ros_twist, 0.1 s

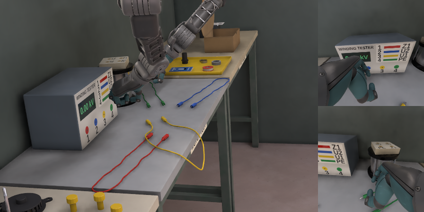R 192 -104 867, 10 49 -87, 97 -22 -1, 12, tips 17 28 107, 18 66 107, 6 43 75, -10 40 66. L 181 191 891, 15 -46 -88, -96 -29 -1, 11, tips 17 -28 106, 17 -66 108, 6 -43 75, -10 -40 66. Base. Camera -439 1764 1422, 29 -90 -31, -96 -28 -9

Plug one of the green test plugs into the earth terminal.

right_twist: {linear: {x: 0.013, y: -0.019, z: -0.015}, angular: {x: 0.00, y: -0.04, z: 0.66}}
right_gripper: {position: 0.012}
right_thumb: {thumb_x: 0.000, thumb_y: 0.000, thumb_z: 0.000}
right_index: {index_x: 0.000, index_y: 0.000, index_z: 0.000}
right_middle: {middle_x: 0.000, middle_y: 0.000, middle_z: 0.000}
right_ring: {ring_x: 0.000, ring_y: 0.000, ring_z: 0.000}
left_twist: {linear: {x: 0.000, y: 0.000, z: 0.000}, angular: {x: 0.00, y: 0.00, z: 0.00}}
left_gripper: {position: 0.011}
left_thumb: {thumb_x: 0.000, thumb_y: 0.000, thumb_z: 0.000}
left_index: {index_x: 0.000, index_y: 0.000, index_z: 0.000}
left_middle: {middle_x: 0.000, middle_y: 0.000, middle_z: 0.000}
left_ring: {ring_x: 0.000, ring_y: 0.000, ring_z: 0.000}
cmd_vel: {linear: {x: 0.000, y: 0.000}, angular: {z: 0.00}}
